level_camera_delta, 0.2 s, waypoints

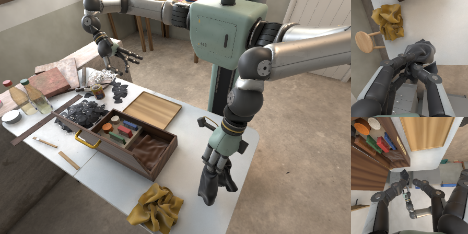R -255 469 710, 52 67 -54, 67 7 74, 13, tips 0 -16 145, 23 103 129, 0 14 147, -23 103 129. L 95 522 271, -22 96 -20, 67 29 68, 0, tips 0 6 145, 23 2 145, 0 -11 148, -23 4 144. Base. Camera 729, -3 74 67, 100 4 0

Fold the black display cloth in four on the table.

R499500500500502500501t500500500i500500500m500500500r500500500 L505477517502500498500t500489495i500501499m500511496r500501500 B500500500
